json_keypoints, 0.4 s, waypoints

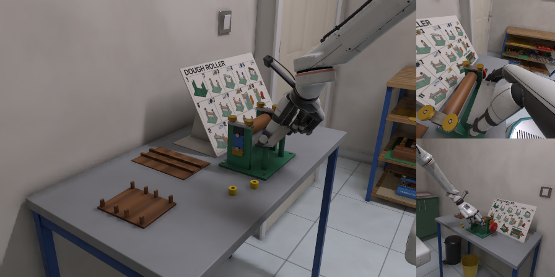R 580 -47 106, 47 3 -88, -3 -100 -5, 135, tips 21 -10 177, 33 148 175, 9 144 178, -14 57 94, -30 55 85. Base. Camera 165 881 496, 54 -76 -38, -81 -58 1
{"arm": {"points": [523.3, -51.0, 211.6, 582.2, 30.4, 110.1, 577.7, -124.4, 101.8], "thumb": [20.8, -10.3, 176.7], "index": [32.8, 148.3, 175.3], "middle": [8.9, 143.9, 178.2], "ring": [-13.9, 57.4, 94.1], "little": [-30.2, 55.2, 84.7]}, "base": [0.0, 0.0, 0.000]}

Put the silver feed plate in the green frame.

{"arm": {"points": [524.0, -55.0, 211.6, 583.0, 26.8, 110.1, 578.2, -128.9, 101.6], "thumb": [21.9, -15.8, 174.9], "index": [32.8, 147.3, 177.3], "middle": [8.9, 149.6, 178.2], "ring": [-14.0, 57.5, 94.1], "little": [-30.6, 55.4, 84.5]}, "base": [-0.2, 0.0, 0.000]}
